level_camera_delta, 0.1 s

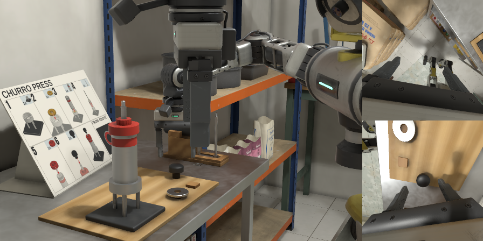R -12 393 1288, 1 100 -1, -100 2 8, 77. L 17 141 585, 0 100 0, -6 0 100, 110. Base. Camera 1275, 0 23 97, 100 0 0

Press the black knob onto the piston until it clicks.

R500501500501500500500 L500500500 B500500500
